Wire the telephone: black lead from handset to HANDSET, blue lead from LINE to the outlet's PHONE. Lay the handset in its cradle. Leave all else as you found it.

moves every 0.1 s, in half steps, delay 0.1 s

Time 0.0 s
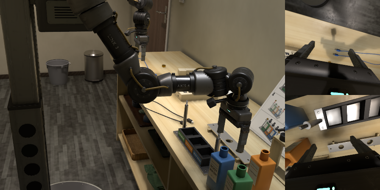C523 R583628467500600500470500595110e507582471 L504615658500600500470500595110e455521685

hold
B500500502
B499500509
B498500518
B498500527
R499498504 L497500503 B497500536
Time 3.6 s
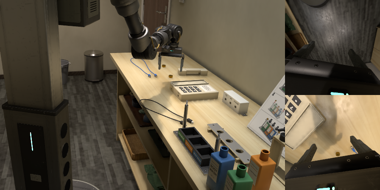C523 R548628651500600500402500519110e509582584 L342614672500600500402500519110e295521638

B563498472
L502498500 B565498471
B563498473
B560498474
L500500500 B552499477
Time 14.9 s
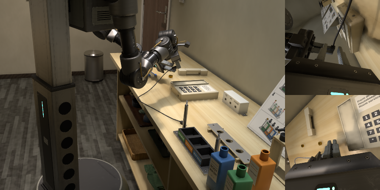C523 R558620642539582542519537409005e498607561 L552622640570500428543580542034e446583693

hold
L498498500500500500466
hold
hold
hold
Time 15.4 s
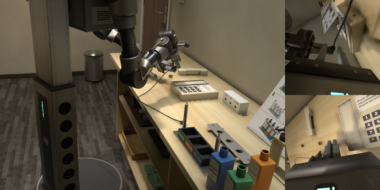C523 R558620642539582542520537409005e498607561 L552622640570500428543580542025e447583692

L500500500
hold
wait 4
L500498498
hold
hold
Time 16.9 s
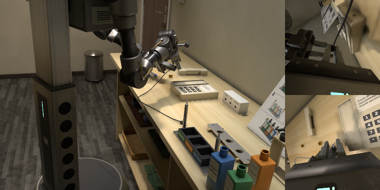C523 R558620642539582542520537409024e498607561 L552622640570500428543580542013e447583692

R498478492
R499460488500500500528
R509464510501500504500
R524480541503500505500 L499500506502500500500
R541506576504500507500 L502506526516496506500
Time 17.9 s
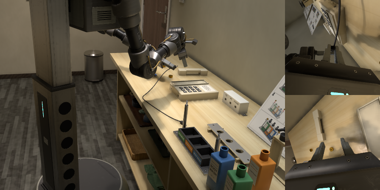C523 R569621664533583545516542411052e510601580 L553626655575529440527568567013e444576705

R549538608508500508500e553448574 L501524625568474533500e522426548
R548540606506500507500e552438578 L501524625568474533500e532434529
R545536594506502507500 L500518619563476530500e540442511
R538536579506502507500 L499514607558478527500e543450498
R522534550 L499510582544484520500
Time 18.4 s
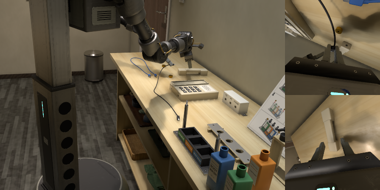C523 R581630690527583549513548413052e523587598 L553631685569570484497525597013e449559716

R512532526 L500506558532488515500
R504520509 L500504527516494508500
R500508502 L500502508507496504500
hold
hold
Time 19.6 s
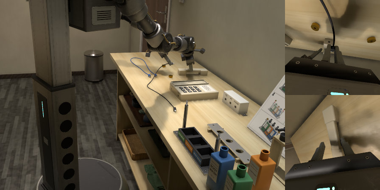C523 R583638697526582551511549414052e527579606 L552635697561579508487500599013e455555713

R502528510502502500500 L498550476
R505522511 L501544477
R502516510500500500460 L503532487e509514479
R501504506500500500460 L509518494
R500502502500500500460 L510508500
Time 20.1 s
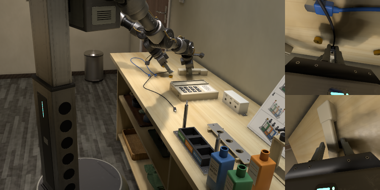C523 R584644699526582551511550414052e529574610 L553646692561579508487500599013e457562706

L507502502
R500500498500500500490
R500500500500500500490
R500500500500500500490
hold
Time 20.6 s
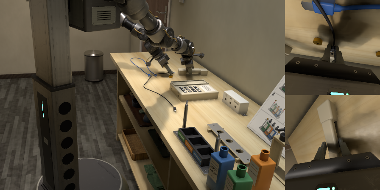C523 R584645699526582551511550414040e529573610 L554647692561579508487500599013e458562705

hold
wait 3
L510498508
L520498514
L522496515
L519498512
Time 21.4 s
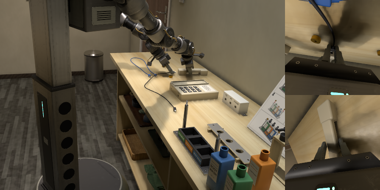C523 R584645699526582551511550414040e529573610 L556647694561579508487500599013e459562704

L516498506
L515498503
R498500499 L515498503
R496502499 L515498501
R494502499
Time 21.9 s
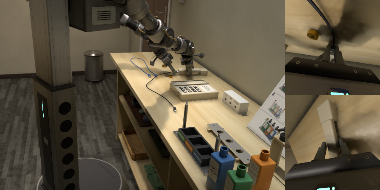C523 R584644699527582551510550414040e529573610 L560646695561579508487500599013e463561700

hold
hold
hold
L509500502
R492504500 L515500503
R490504500 L519500502
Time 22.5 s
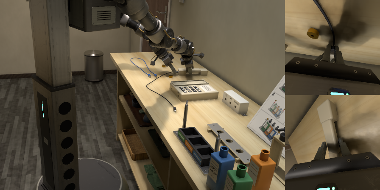C523 R584644699527582551510550414040e529574610 L561646695561579508487500599013e464561699

R485506499 L519500502
L515500501
hold
hold
R490504500 L506500501
R496500499499496502512 L502500500500500498514
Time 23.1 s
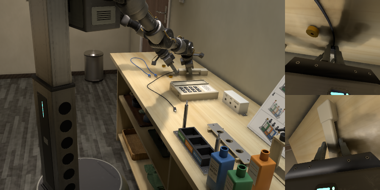C523 R584644699528581551510550414040e528574610 L562646695561579508488500599013e465561697

R498500499 L500500500
hold
R500498500
L498500500
L498500500
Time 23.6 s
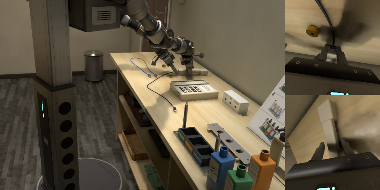C523 R584644699526582551511550414052e529574609 L562646695561579507488500599027e465561697

hold
hold
R496482491 L491484498
R491462482 L483466498
R491444480 L477448497e476470555
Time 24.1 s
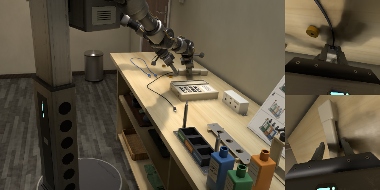C523 R584643699526582551511550414052e528575609 L562646695561579507488500599027e464561699

R493434487 L474442496
R497442497 L477438497
R500458498e492506500 L481442498
R500478500 L487450499
L489464498
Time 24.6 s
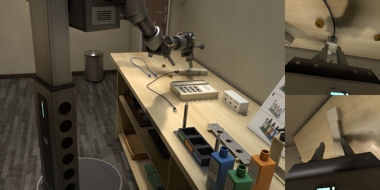C523 R582630696526582551511549414052e526582603 L556632694562578508487500599027e458554711

R500498500 L494480499
hold
hold
hold
hold
B500500499
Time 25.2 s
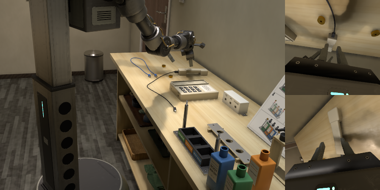C523 R582629696526582551511550414052e525582603 L555627694561579507488500599027e457552714

B500500494
B500500485
B500500474
R503500497 L503500497 B500500464
R503500495 B500500455
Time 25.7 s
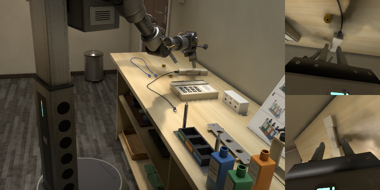C523 R588629687529582549507549413052e526582599 L560627687562579504493501600027e462552712

R501500496500502500500 L501498496 B500500446
B500500438
R500500498 L501498498 B500500432
L501500498 B500500427
B500500423
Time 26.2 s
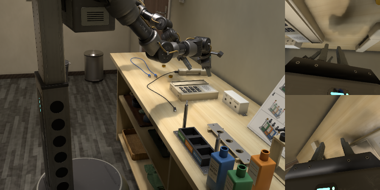C523 R606629649540582541486549414052e526582578 L579627655561579490515500599027e487552702

R500498498 B500500421
R500498498 B500500419
B500500421
B500500422
B500500424
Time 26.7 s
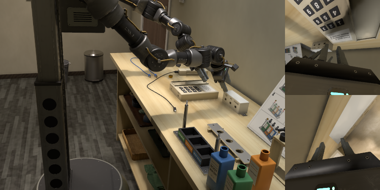C523 R615629593550582528462549422052e518582550 L592627607555579473544500590027e518552679

B500500430
B500500438
B500500444
R499498504 B500500452
B500500461
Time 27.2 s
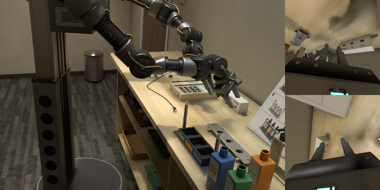C523 R611629548555582515444549434052e505582528 L591627567547579460564500577027e537552654

R501500504 L500500502 B500500471
L501500504 B500500481
R501498504
R501498506 L499498506
R501500504 L499498504
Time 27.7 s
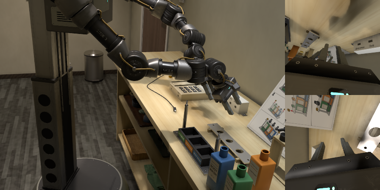C523 R607629534556582510439550438052e499582521 L589627554544579457570500571027e543552643

hold
hold
hold
R506492501522516507482 L476504502509512504507
R515482503544532512500 L448510504521524509500
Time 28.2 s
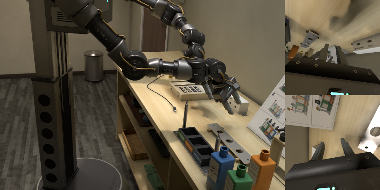C523 R607629534556582511439550439052e499582521 L589627555544579457570500571027e543552644

R521474503560544516500 L417516506534538514500
R521474501564546517500 L399520508544546518500e505466445
R520474499566546519500 L389520508546552522500e502464432
R522472499566546519500 L388520513549554523500e495466419
R523470503564546519500 L390522514549554523500e485474403
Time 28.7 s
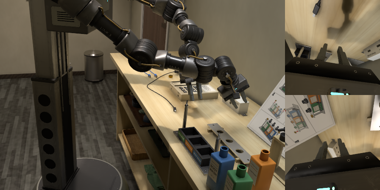C523 R612623535552579533418556495034e507574526 L567631557519594472591494541034e544546635

R523470503562546518500 L401524516548550521500
R521474501555542515500 L421534513537538516500
R518478498546536513500 L444540507525526510500
R512486499529522507500 L468542504
L484536502505504503500
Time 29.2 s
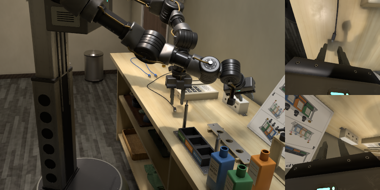C523 R618617535556566549418535546034e513565526 L547639559501600499600499508034e539544615

L497524503
hold
R500498498500500500500
hold
hold
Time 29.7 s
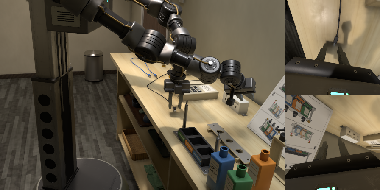C523 R618617535557566550419533548034e513565526 L546643560500600500600500507034e537547613

hold
L508512498500492500492
L514524497500484500500
L512532497500486500500
L506528499
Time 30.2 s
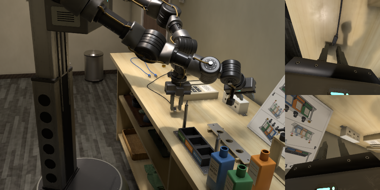C523 R618616535557566550419533548034e513565526 L548646559500600500599500514026e536549611

L500518500
R499500502
hold
L500500500500500500474
hold
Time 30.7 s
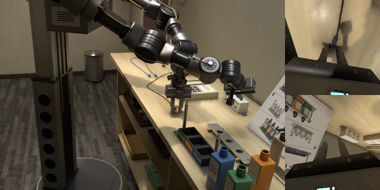C523 R618617535557566550419533548034e513565526 L548649559500600500599500515026e534551610

hold
hold
hold
hold
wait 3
Re499504480
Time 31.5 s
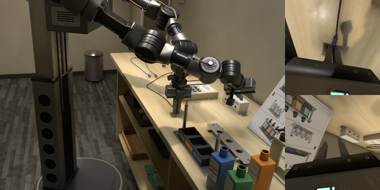C523 R618617535557566550419533548034e513565526 L548650559500600500599500515005e534551610

Re499504463
R500502498e499500455
R500500498e504494456
Re506488455
Re508482455
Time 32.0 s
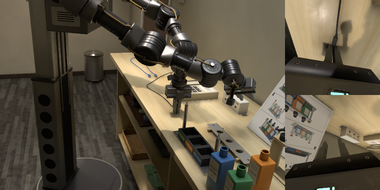C523 R618617535557566549419533549034e513565519 L548650559500600500599500515005e534551610

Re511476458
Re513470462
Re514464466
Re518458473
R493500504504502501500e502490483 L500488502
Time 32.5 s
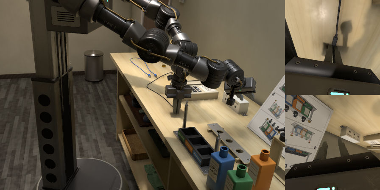C523 R618617535557566550419533549034e516559509 L548650559500600500599500515005e534551610

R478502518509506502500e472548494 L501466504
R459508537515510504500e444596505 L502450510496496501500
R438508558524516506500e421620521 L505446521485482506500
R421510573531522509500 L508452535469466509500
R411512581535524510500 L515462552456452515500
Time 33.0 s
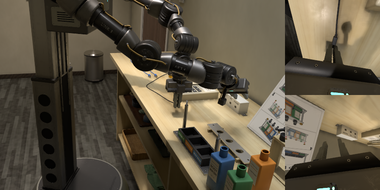C523 R611618541558563552422526557034e508571508 L549642561499600496598502519006e539547617

R411512583537526510500 L517472564447442517500
R409512582537526510500 L523474571443436518500e491546716
R406512580539528509500 L525474570441436518500
R407512576539528509500e382564574 L525474570441436518500
R409514575537528510500e381552551 L526474572441436518500
